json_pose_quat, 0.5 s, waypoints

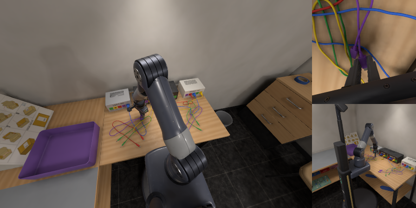R 472 158 44, 0 -1 -100, 80 60 -1, 15. Base. Head -12 53. Camera 15 139 770, 59 -12 -80, -20 -98 0
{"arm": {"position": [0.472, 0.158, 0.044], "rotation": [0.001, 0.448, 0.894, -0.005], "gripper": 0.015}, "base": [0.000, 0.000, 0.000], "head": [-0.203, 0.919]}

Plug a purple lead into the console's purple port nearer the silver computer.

{"arm": {"position": [0.515, 0.129, 0.084], "rotation": [0.041, 0.176, 0.983, -0.011], "gripper": 0.000}}
